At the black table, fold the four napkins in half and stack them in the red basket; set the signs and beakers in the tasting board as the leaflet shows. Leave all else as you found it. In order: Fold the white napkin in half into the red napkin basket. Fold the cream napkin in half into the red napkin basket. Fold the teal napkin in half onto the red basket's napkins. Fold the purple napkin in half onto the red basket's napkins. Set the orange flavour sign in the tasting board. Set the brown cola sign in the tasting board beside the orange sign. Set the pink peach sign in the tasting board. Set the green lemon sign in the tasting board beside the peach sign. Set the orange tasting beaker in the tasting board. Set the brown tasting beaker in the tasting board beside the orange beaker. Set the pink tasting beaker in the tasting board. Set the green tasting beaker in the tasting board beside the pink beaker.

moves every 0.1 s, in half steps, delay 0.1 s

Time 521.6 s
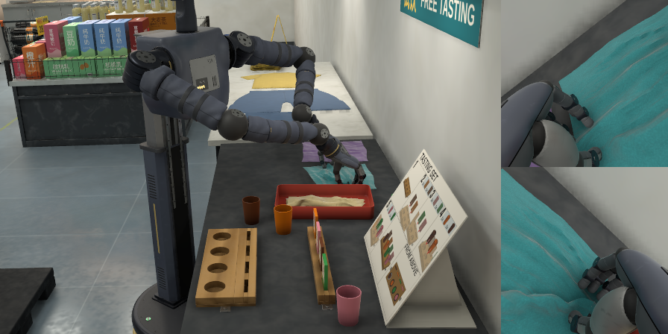C520 R579692723501600503599499514031t516528623i520571625m504575625r488570621l472572609e486624680 L571692770500600497400500497039t515477624i521437625m504409625r488448622l472410609e552606842

Ri500498500r500498500l500498500 Lt500496500
Rt500502500i500498500m500493500r500498500l500498500 Lt500495500
Rt500502500i500497500m500492500r500498500l500497500
Rt500502500m500492499r500498500 Lt500494499
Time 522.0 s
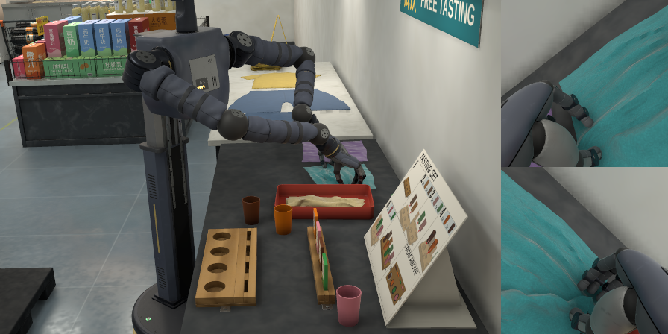C520 R579692723501600503599498514026t516531623i520569625m504574625r488567621l472569609e486624680 L571692770500600497400500497038t515475625i521437625m504408625r487453622l472410609e552606842

Rt500502500i500498500m500491499r500498500l500498500 Lt500493499
Rt500503500i500497500r500497500l500498500 Lt501496499i500501500r499484501
Rt500503499m501492499l500498500 Lt501493498i500504499m500502500r500475500
Rt500503499i500497499r500498500l500498500 Lt501490497i500505498m500504500
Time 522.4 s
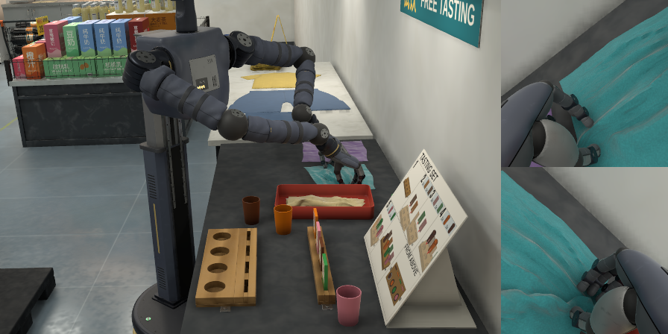C520 R579692723501600503599498514021t516533623i520567625m503570625r488565621l472566609e486624680 L571692770500600497400500497035t515473625i521437625m504408625r487450622l472410609e552606842

Rt500503499m500493499r500498500l500498500 L500506500i500504499
hold
Lt500498500i500501500m500502501
Ri500499500l500499500 Lt499505503i500501501m500505501r500506500l500505500
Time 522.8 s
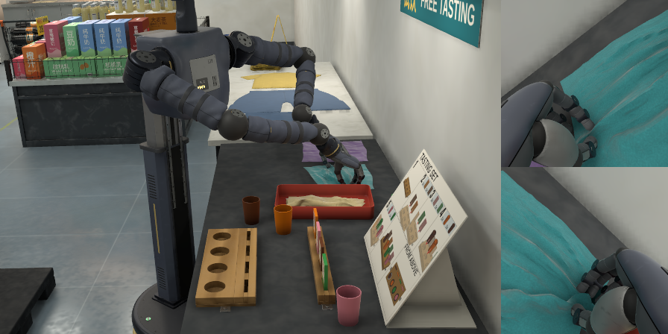C520 R579692723501600503599499514015t516536622i520564624m504567625r488562621l472564609e486624680 L571692770501600497400501497023t516463622i521442624m504410624r488429622l472410609e552606842

R496510498 L497506500
Ri500498500r500499500 Lt499503502i500502501r500506500l500504500
Rt500501500m501496500 Lt500499500i500504500m500505500r500506500l500505500
Lt500498500i500505500r500506500l500506500
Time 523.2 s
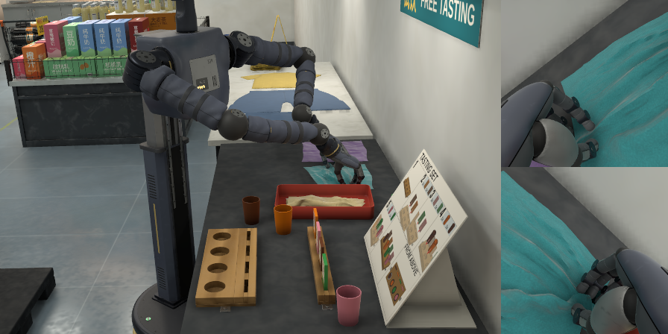C520 R579692723501600503599499514014t516536622i520564624m504566625r488561621l472563609e486624681 L571692770501600497400501497024t515466624i521442625m504411625r488435622l472415609e552606842

Rm500495500l500499500 Lt500498500i500505500m500501500r500506500
Rt500502500i500498500r500499500 L497506500t500498500i500505500r500506500l500505500
Lt500497500i500501499m500498500r500506500l500505500
Rl500499500 Lt500496500i500500499r500506500l500505500
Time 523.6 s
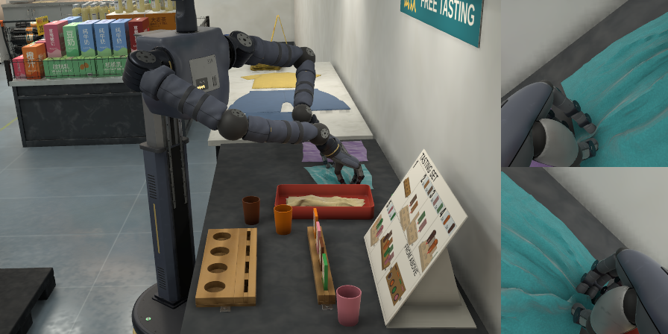C520 R579692723501600503599499514013t516537622i520563624m504565625r488560621l472562609e486624681 L571692770501600496400501497021t515465624i521446626m504413625r487442622l472422609e552606842

Rt500502500i500498500m501495499r500499500 Lt500496500r500506499l500505500
Rm501495499l500499500 Lt500495500r500506499l500505500
R496510498i500497500m500495499r500498500l501499500 Lt500495500r500505500l500505500
Rt500502499m500496499l501498500 L501506502t500494500l500505500
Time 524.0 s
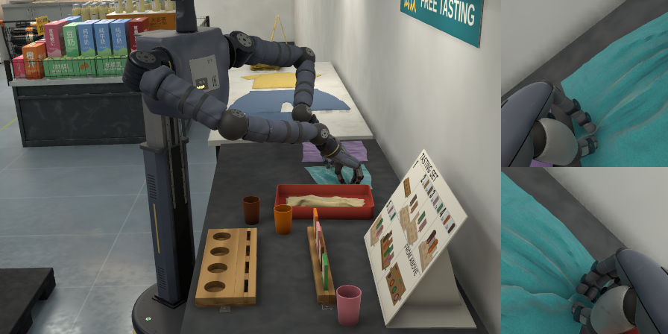C520 R579692723501600503599499514010t516538622i520563624m504564625r488559621l472561609e486624681 L571692770500600496400500497020t515463625i521445626m504412625r487449622l472428609e552606842

Ri500496499 Lt501495498i500502499m500501500r500490501l500503500
Rm500497500r500499500l500498500 Lt501492497i500505499m500502501r500482500
R499510498t500502500 L503506500t502488495i500506498m500503500
Lt501489496
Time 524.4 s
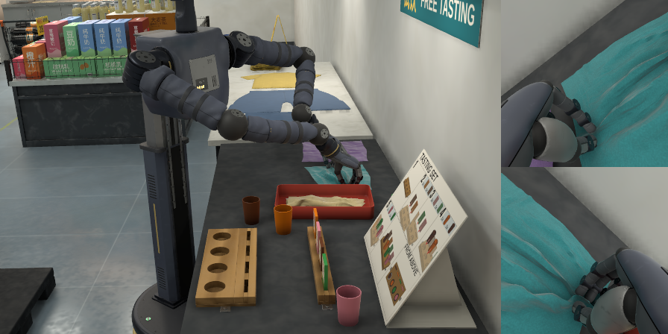C520 R578692723500600503599499514006t516539622i520559624m504560624r488558621l473559609e486624681 L571692770500600496400500497016t515460625i521446625m504413625r487443622l472433609e552606842

R496510498 Li499506498m500502500r500498500
Ri500499500m500498500r499499500 L500506500
Rt500502499m500497500l500499500
Rt500502499i500498500r500499500
L500508500
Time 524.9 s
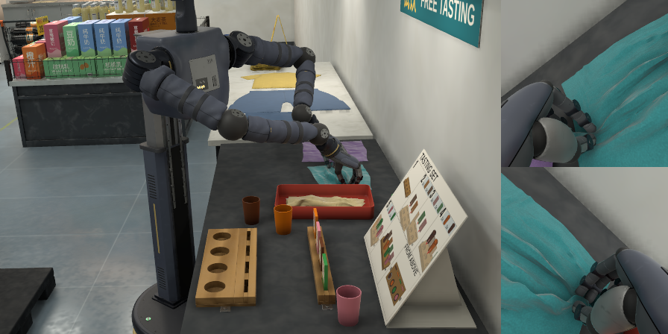C520 R579692723501600503599499514004t516540622i520559624m504559624r488556621l472558609e486624681 L571692769501600496400501497014t514459624i521446626m504414625r487435622l472433609e552606842

R496512498
Rt500502500r500499500
L500506500
hold
Rm500497500l500499500
Rt500503499i500498500
R497510500 L500508500
Rr500499500
Ri500497499m501496499 L500506500
hold
R496512498
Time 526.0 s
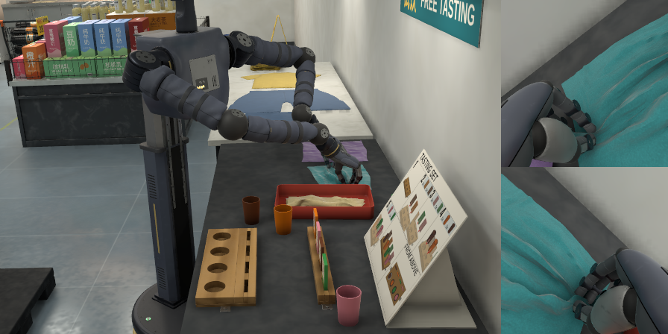C520 R579692723501600503599499514003t516540622i520558624m504558624r488554621l472557609e486624681 L571692769501600497400500497014t514459624i521446626m504414625r487435622l472433609e552606841

Rl500499500
hold
R497510500 L500508500
hold
hold
L500506500
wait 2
Rt501508498i500495499m500497500 Lt502485495i500509497m500503500
Rt501510496i500494498m500497499 Lt502483493i500510496
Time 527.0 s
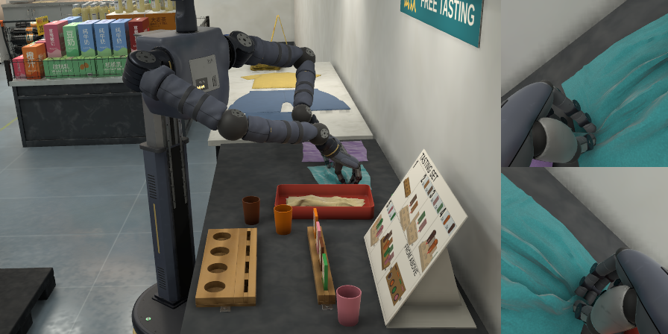C520 R578692723500600503599499514002t516541622i520558624m504556624r488554621l472556609e486624681 L571692769501600497400500497014t514459624i521446626m504414625r487435622l472433609e552606841

Rm500496499r500499500 L500504500i499510496m500504500
R497508500t501511496i500493498l500499500 Lt502483493r500501500
hold
Li499511496
Rm500496499r500499500 L500504500l500501500
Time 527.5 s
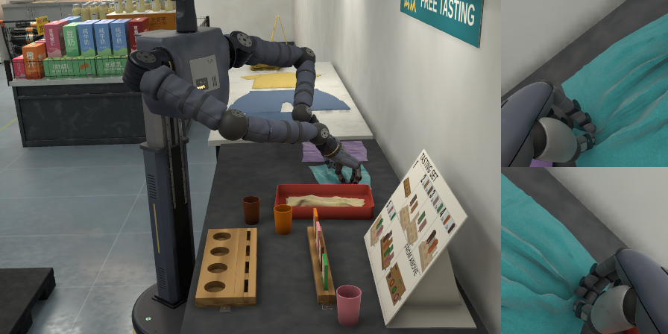C520 R578692723500600503599499514001t516542622i521558625m504556625r488553621l472555609e486624681 L571692769500600497400500497012t514457624i521445626m504417625r487436622l472433609e552606842

R497506500i500492498
hold
Rm500495498
R497508500t501511496r500499500l500499500
hold
Lt503483494m500502500
Rt501512496
hold
Ri499492497 Lt503483493
Ri499491497m500494498 L502504499i499512496
R499506498t501512495l500499500 L502502499m500501500r500501500
Ll501501500
Rr500499500 Li500513495
R496504498 L501500502t503482493m500501500
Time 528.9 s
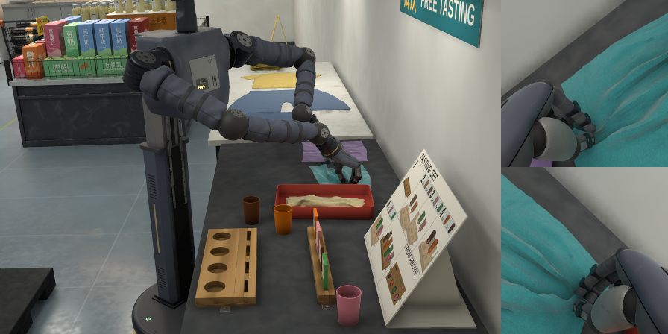C520 R579692723500600504599499514000t515542623i520558625m503556625r488552621l472553609e486624681 L571692769500600497400500497010t514457624i520445626m504419625r487437622l472434609e552606841

hold
R499502498 L502498499
hold
R499500498 L500498500
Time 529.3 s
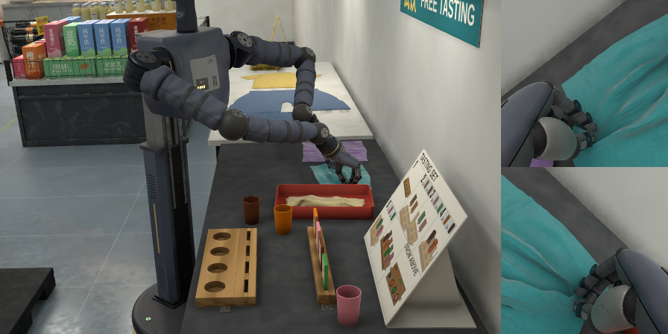C520 R578692723500600503599500514000t515542623i520558625m503556625r488551621l472553609e486624680 L571692769500600497400500497009t514456624i522445626m504419625r487437622l473435609e552606842

L500498500
R499498498 L500496500
hold
L499498498
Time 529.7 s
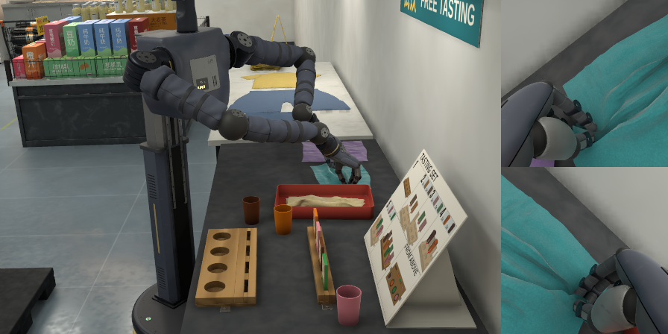C520 R578692723500600503599500514000t515542623i520557625m503555625r488551621l472553609e486624680 L571691769500600497400500497009t514455624i522444627m504419625r487437622l473435609e552606842

R500496500 L499496498
L500496500
R500496500 L500496500
R498494501 L500494500
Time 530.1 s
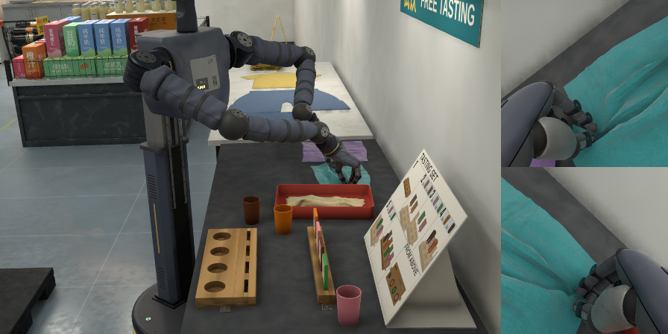C520 R578691723500600503599500514000t515542623i520557625m503555625r488551621l472553609e486624680 L571691769500600497400500497008t514455624i523444627m504419625r487437622l473435609e552605842

R500492500 L500494500
R499492498 L500492500
R500492500 L500492500
R500490500 L500490500
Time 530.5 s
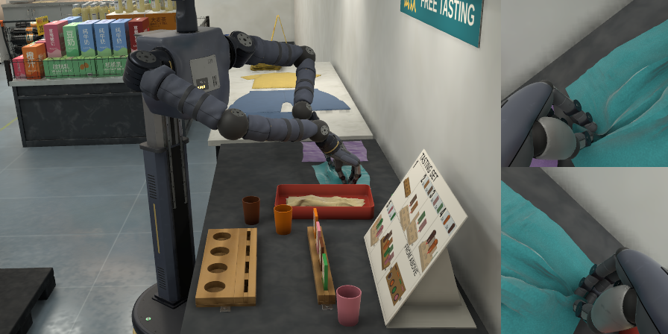C520 R578690723500600503599500514000t515542623i520557625m503555625r488551621l472553609e486623679 L571689769500600497400500497007t513454623i523444627m504419625r487437622l473435609e552605842

R500488500 L498490501
R499488498 L498488501
R499488498 L500488500
R500490500 L499490498
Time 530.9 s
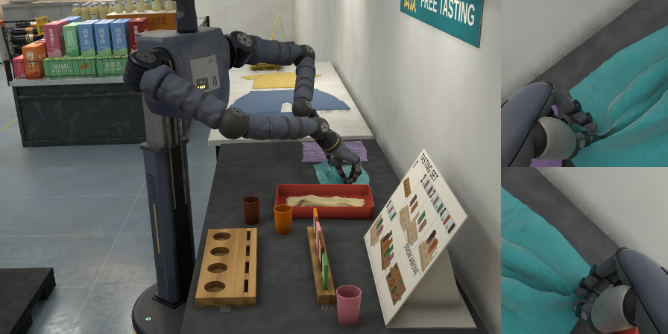C520 R578687723500600503599500514000t515542623i520557625m503555625r488551621l472553609e486622678 L571687769500600497400500497007t513454623i523444627m504419625r487437622l473435609e552604843

R500492500 L499492498
R500494500 L500494500
hold
hold
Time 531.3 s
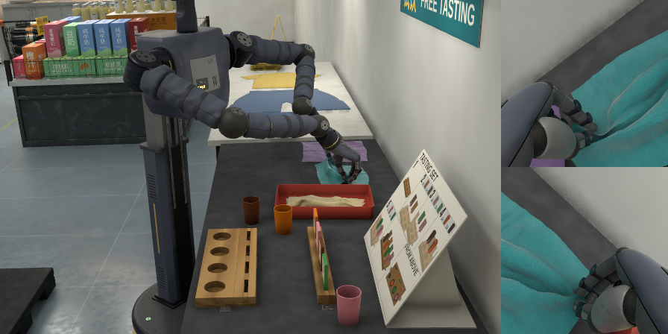C520 R578686723500600503599500514000t515542623i520557625m503555625r488551621l472553609e486622678 L571685769500600497400500497007t512453623i523444627m504419625r487437622l473435609e552603843

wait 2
Lm500503501
Lm499504501
Lm499506500
Lm500507499
Lm500507499
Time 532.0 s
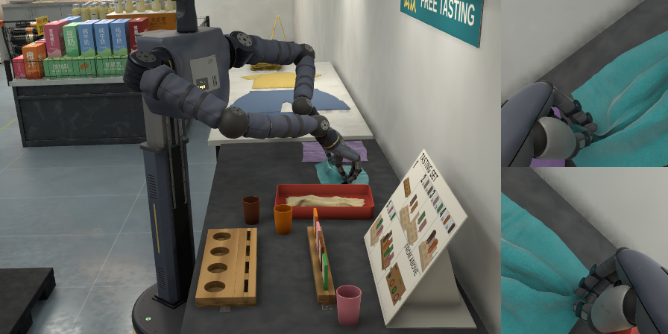C520 R578686723500600503599500514000t515542623i520557625m503555625r488551621l472553609e486622678 L571685769500600497400500497005t512453623i523444627m503423626r487437622l473435609e552603844

Lm500506499
Lm500506499
Lm500506499
Lm501506499
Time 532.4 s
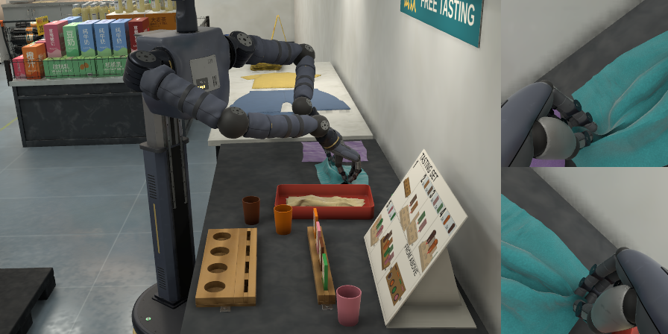C520 R578686723500600503599500514000t515542623i520557625m503555625r488551621l472553609e486622678 L571685769500600497400500497001t512453623i523444627m503430625r487437622l473435609e552603844

Lm501506498
Lm501506498
Lm500506498
hold
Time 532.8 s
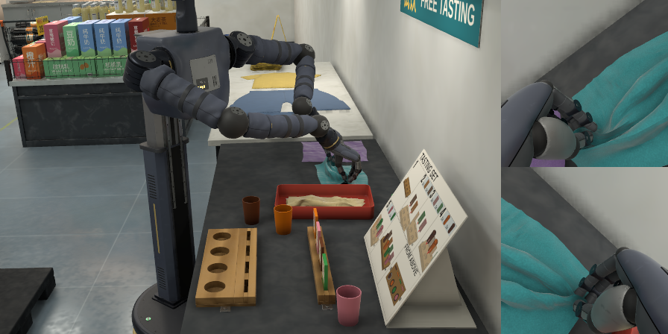C520 R578686723500600503599500514000t515542623i520557625m503555625r488551621l472553609e486622678 L571685769500600497400500497000t512454623i523444627m504433624r487437622l473435609e552603843

Lm500506498
Lm500504501r500503500
Lm501507497r500506498
Lm501507497r500506498
Lm500507497r500506498
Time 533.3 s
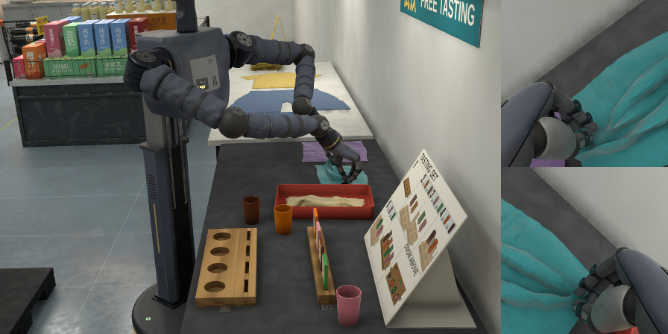C520 R578686723500600503599500514000t515542623i520557625m503555625r488551621l472553609e486622678 L571685769500600497400500497000t513454623i523444627m504435625r487441621l473435609e552603843

Lm500507497r500505499
Lr501505499
Lm501507497r501505499
hold
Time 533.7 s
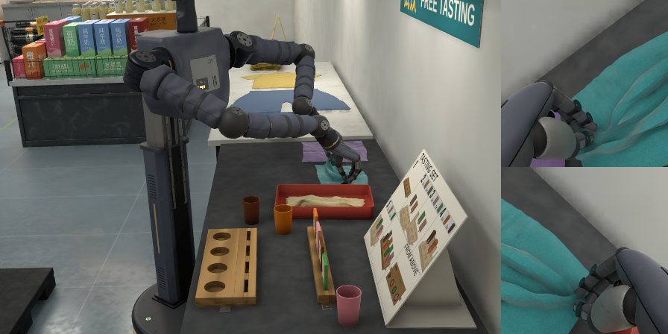C520 R578686723500600503599500514000t515542623i520557625m503555625r488551621l472553609e486622678 L571685769500600497400500497000t513454624i523444627m504437624r488447619l473435609e552603843

hold
Lm500507497
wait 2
Lm501507497
R500498500500496500500 L500498500500496500500
R498496501500490500500 L500498500500490500500
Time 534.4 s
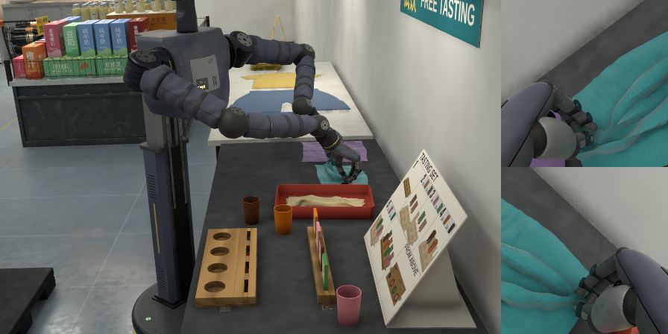C520 R578686723500600503599500514000t515542623i520557625m503555625r488551621l472553609e486622678 L571685769500600497400500497000t513455624i523444627m504438623r488450619l473435609e552603844

R499492498500488500500 L499496498500488497500
R499490498 L500492497
R498486501 L502488499500500500500
R497480502500502500500 L503482500
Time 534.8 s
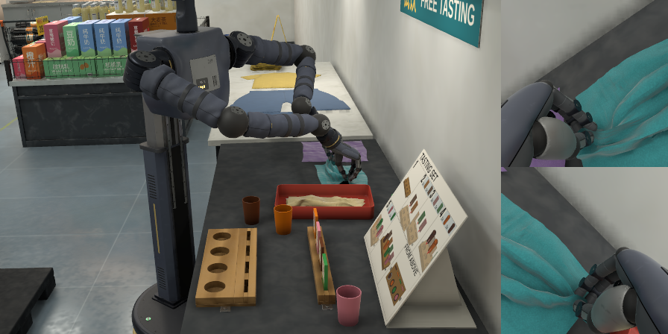C520 R578684723499600503598500520000t515542623i520557625m503555625r488551621l472553609e486621677 L571684769501600497400501491000t513455624i523444627m504439623r488450619l473435609e552604842

R497476502 L501478502500504500500
R496476501500502500500 L502476499500506500500
R497476500500502500500 L502474499
R496474498500504500500 L502472499500504500500
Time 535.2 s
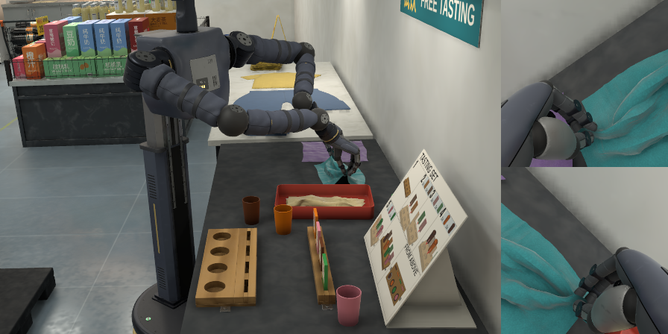C520 R577679723500600503598500519000t515542623i520557625m503555625r488551621l472553609e486619675 L572679769501600497400501494000t513455624i523444627m504439623r488450619l473435609e552601844

R497472500e503482488 L503472500500506500500
R497472500500502500500 L503474500500506500500
R496472501500502500500 L503474500500504500500
R496472498500504500500 L502472499500506500500
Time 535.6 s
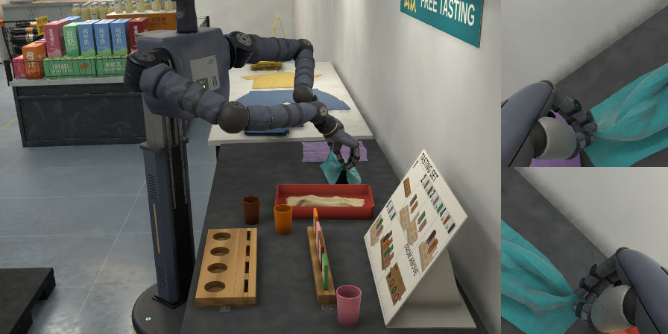C520 R577674723500600503599500517000t515542623i520557625m503555625r488551621l472553609e486616673 L572674769501600497400500498000t513455624i523444627m504439623r488450619l473435609e551598846

R495474496 L502472499500506500500
R495474496500502500500 L502472496500506500500
R495472496 L502474496
R495472496498502501500 L500474497503504500500
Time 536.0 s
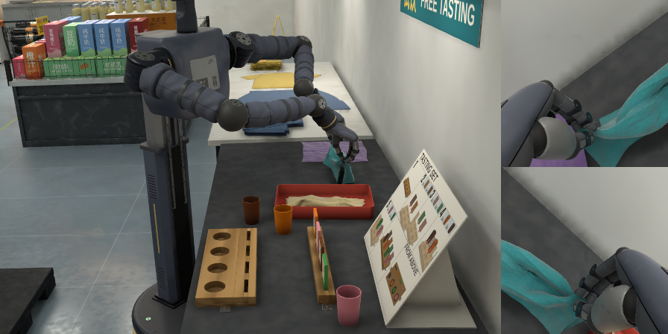C520 R576668722500600503599500515000t515542623i520557625m503555625r488551621l472553609e486614670 L573668769500600497400500502000t513455624i523444627m504439623r488450619l473435609e549596848

R493474498498502501500 L500474497503506500500
R495474496500502500500 L500472497500506500500
R495472496500502500500 L499474496500506500500
R494474495497502500500 L499474496502506499500
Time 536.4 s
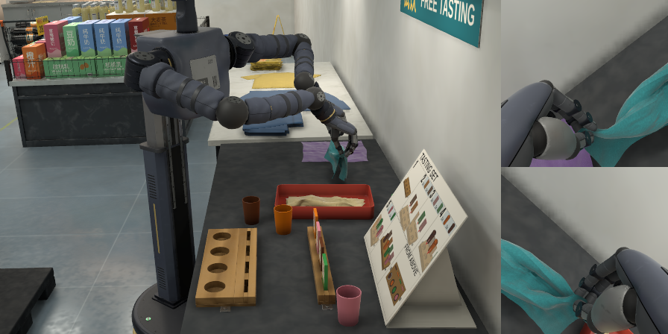C520 R575662722500600503599500513000t515542623i520557625m503555625r488551621l472553609e486612668 L573662768500600498400500506000t513455624i523444627m504439623r488450619l473435609e549594849

R492474493497502500500 L501474494502506499500m500507497
R494474492 L501474494503506500500
R494474495500502500500 L498474494501506502500
R494476495e501482492 L498474494500506500500
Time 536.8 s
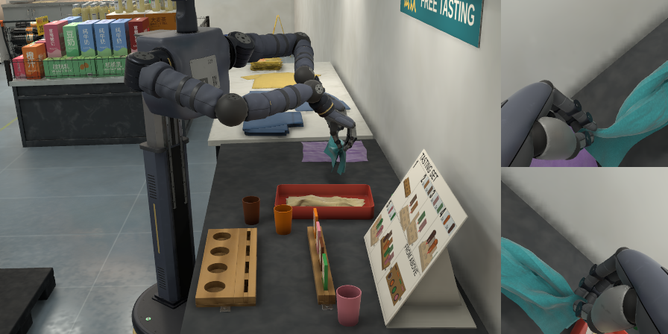C520 R573657720500600501599500512000t515542623i520557625m503555625r488551621l472553609e486609666 L573657767500600499401500510000t513455624i523444627m504439623r488450619l473435609e548592850

R494478495498502501500 L499478496502504499500
R495484496 L499484496502504499500
R496488498500502500500 L499488496
R498492497 L500492497
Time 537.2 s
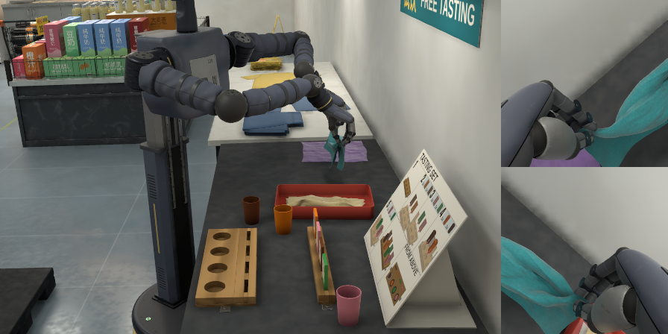C520 R572653720500600500599500511000t515542623i520557625m503555625r488551621l472553609e486606665 L573652766501600500401501514000t513455624i523444627m504439623r488450619l473435609e548591850

L500496500501500502500
L500498500
hold
hold
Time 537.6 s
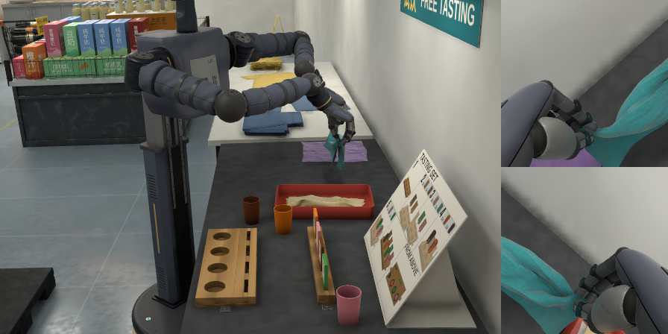C520 R572652719500600501599500510000t515542623i520557625m503555625r488551621l472553609e486605664 L573651766500600500401500514000t513455624i523444627m504439623r488450619l473435609e548591850

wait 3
R500498500
hold
R499498498499500498500
R496498498499502498500 L500500497500502500500
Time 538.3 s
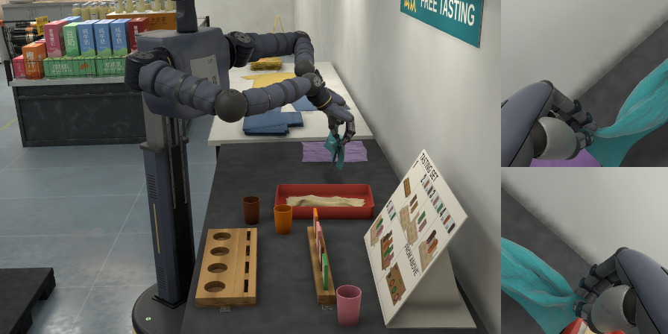C520 R572652719500600501599500510000t515542623i520557625m503555625r488551621l472553609e486605664 L573652766500600500401500514000t513455624i523444627m504439623r488450619l473435609e548591850

R495498496499504498500 L501498494500504500500
R492496493500506500500 L502496493499508498500
R490496490500508500500 L504496489499510498500
R486494485499512498500 L505494486500512500500
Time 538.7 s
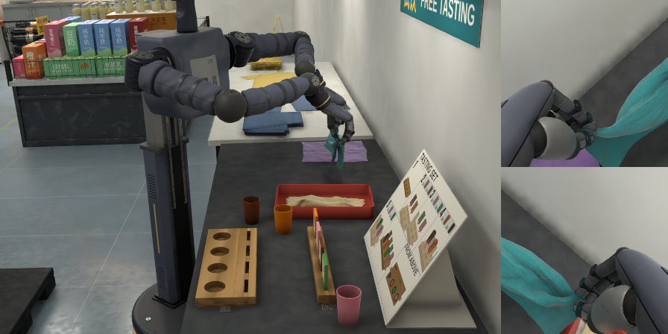C520 R571651719501600500600499508000t515542623i520557625m503555625r488551621l472553609e485605663 L573651765500600500401500517000t513455624i523444627m504439623r488450619l473435609e548591850

R484494482499514498500 L507494482500514500500
R481494482500516500500 L507492479499516498500
R481492485500516500500 L508492478499518498500
R479492483499518498500 L508492478499518498500
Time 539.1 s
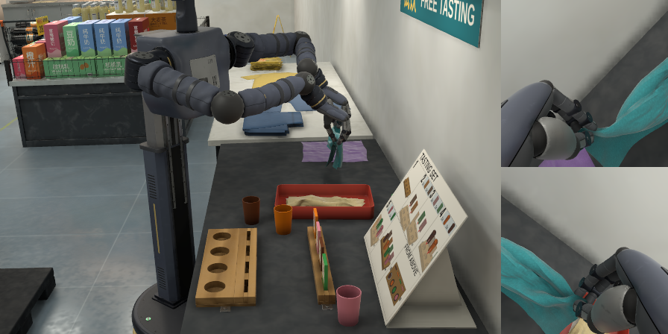C520 R568650715501600500600499498000t515542623i520557625m503555625r488551621l472553609e483605660 L574650761501600500404501527000t513455624i523444627m504439623r488450619l473435609e549591849

R479492483499518498500 L508492478500518497500
R481494485500516500500 L508492478500518497500
R481494485500516500500 L507494477499518498500
R481494485499516498500e493494488 L507494477499518498500
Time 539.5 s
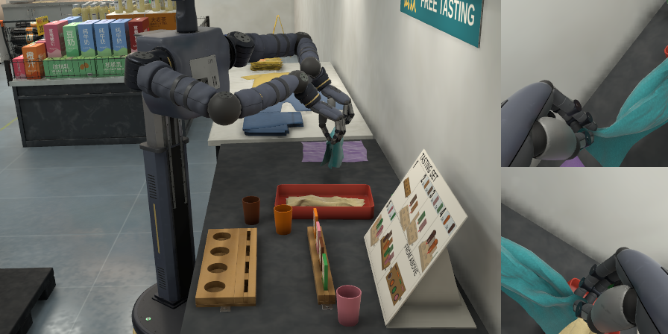C520 R563648712502600499599498485000t515542623i520557625m503555625r488551621l472553609e481606658 L576648757502600499408502540000t513455624i523444627m504439623r488450619l473435609e550592848

R481494485499518498500 L507494477499518498500m501507497
R481494485500518500500 L507494477499518498500m501507497
R480494487500516500500 L506492475499518498500
R480496487499516498500 L506494475499518498500e509500488
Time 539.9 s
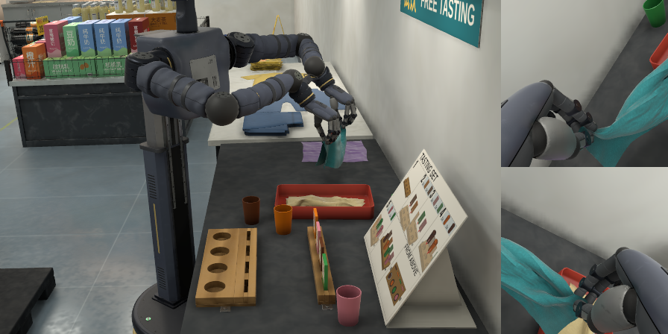C520 R559647709503600499596497472000t515542623i520557625m503555625r488551621l472553609e480605655 L578647752503600498414503552000t513454624i523444627m504441622r488450619l473435609e551593846

R480496487499518498500 L506496475500518500500e510498487
R482496486500518500500 L506494475500518500500
R483496488500516500500 L506494475499518498500
R481496489500516500500 L505496474499518498500
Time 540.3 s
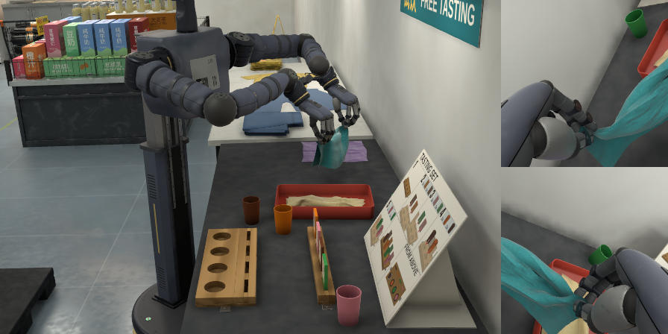C520 R555646706504600498592496460000t515542623i520557625m503555625r488551621l472553609e478605654 L579646746503600498422504563000t513454624i523444627m505441622r488450619l473435609e553593844

R480496490499516498500 L505498474499516498500
R481498489497518500500 L505496474499516498500
R483498491498518501500 L504496472499518498500
R483498491500516500500 L504498472499518498500
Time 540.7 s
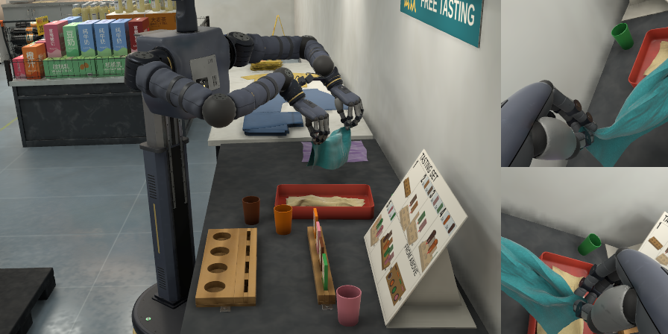C520 R551645704504600497586495449000t515542623i520557625m503555625r488551621l472553609e478606654 L580645740504600497431505572000t513454624i523444627m505441622r488450619l473435609e555594841

R483498491500516500500 L504500472500518500500
R483500491500518500500 L504498472500518500500
R484500492499518498500 L505498471499518498500
R484500492499516498500 L504500472499518498500
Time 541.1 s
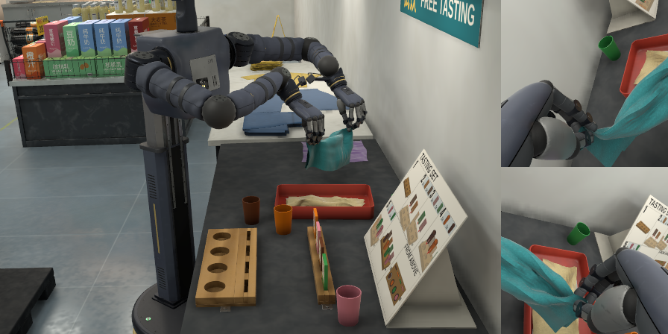C520 R547645702504600496579495439000t515542623i520557625m503555625r488551621l472553609e478607654 L581645734504600496442505581000t513454624i523445627m505441622r488450619l473435609e558596837

R484498492498516501500e503494500 L501500472500518500500
R484498492498518501500e504486499 L502500470500518500500
R484500492499518498500e506486501 L501500469499518498500
R484502495500516500500e503486498 L501500469499518498500
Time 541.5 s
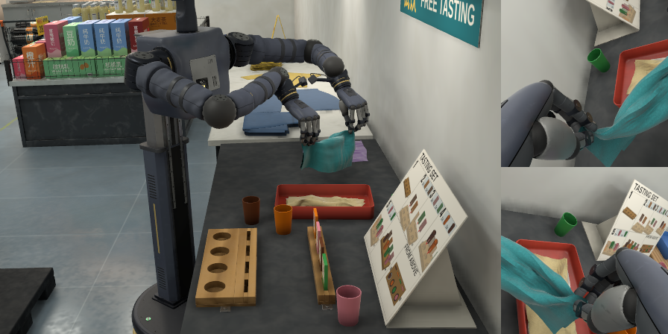C520 R544645700504600495570494429000t515542623i520557625m503555625r488551621l472553609e478606654 L582645728504600495453506588000t513454624i523445627m505442622r488450619l473435609e560597832

R485500494500516500500e505490504 L500500470500518500500
R485498494498518501500e506490505 L500498470500516500500
R485500494498518501500e506490505 L500500470497518500500
R485500494500518500500e504484499 L500500470497518500500
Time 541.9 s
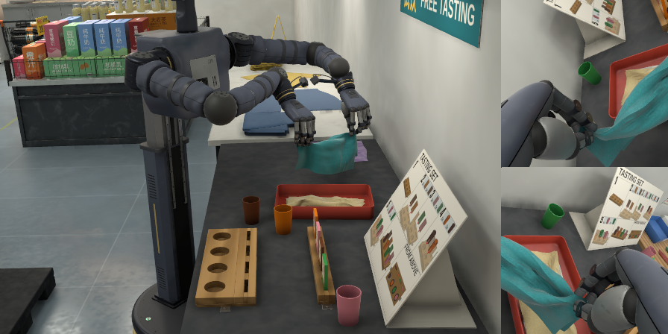C520 R541645699503600494560493421000t515542623i520557625m503555625r488551621l472553609e479604654 L582645721503600495465506593000t513454624i523445627m505442622r488450619l473435609e563599826

R486500495500516500500e505488504 L500500470499518498500
R486498495499516498500e505490504 L498498468500518500500
R486500495500518500500e506488505 L497498467500518500500
R488500494500518500500e507480502 L497500467499518498500
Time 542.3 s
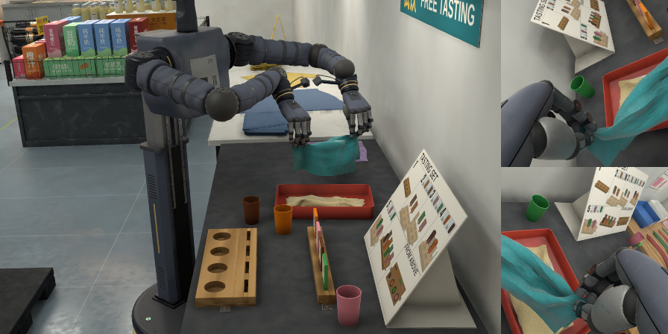C520 R538645697503600493550492414000t515542623i520557625m503555625r488551621l472553609e480601655 L582645715503600493478507597000t513454624i523445626m505442622r488450619l473435609e565600821

R488500494498516501500e508474504 L497500470499518498500
R488500494498516501500e508470504 L497500470500516500500
R488498497500518500500e508468504 L496498468500516500500
R489500496500518500500e509470505 L494500466498518501500e509498465
